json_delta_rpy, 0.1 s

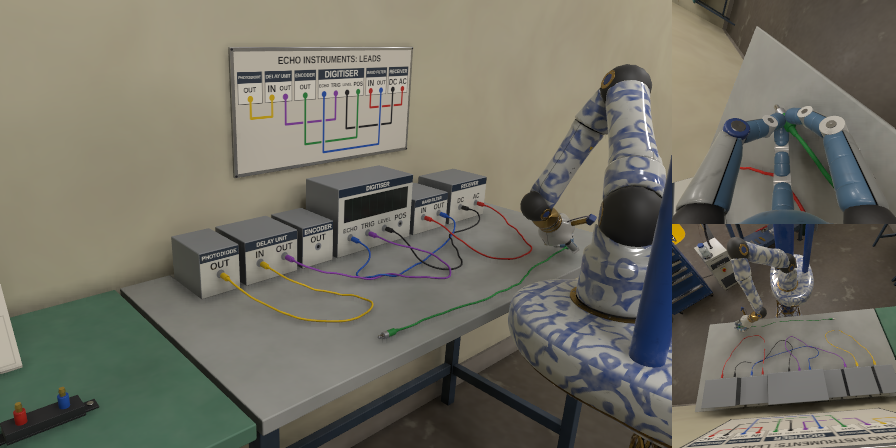R 360 -395 895, 2 -81 -58, -3 58 -81, 5, tips 0 -7 145, 12 3 146, -12 3 146. Base. Camera -330 1025 1435, 72 -61 -33, -64 -77 2

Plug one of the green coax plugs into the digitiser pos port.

{"arm": {"position": {"x": 6.9, "y": 5.9, "z": 16.1}, "rotation": {"roll": 0.0, "pitch": 0.0, "yaw": 2.4}, "grip": 0.00}}
